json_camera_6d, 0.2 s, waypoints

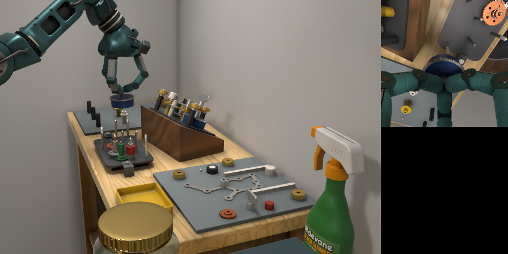R -166 -82 1023, -1 94 33, -96 9 -27, 6, tips 0 -11 136, 9 5 136, -11 6 137. Base. Camera 379, 1 -95 -32
{"arm": {"position": [-0.166, -0.082, 1.023], "rotation": [0.287, 0.319, -0.903, -0.958, 0.088, -0.273], "gripper": 0.006, "thumb": [0.000, -0.011, 0.136], "index": [0.009, 0.005, 0.136], "middle": [-0.011, 0.006, 0.137]}, "base": [0.000, 0.000, 0.000]}

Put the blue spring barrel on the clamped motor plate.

{"arm": {"position": [-0.170, -0.071, 0.978], "rotation": [0.328, 0.307, -0.893, -0.945, 0.104, -0.311], "gripper": 0.000, "thumb": [0.000, -0.005, 0.132], "index": [0.001, 0.000, 0.130], "middle": [-0.001, 0.000, 0.130]}, "base": [0.000, 0.000, 0.000]}
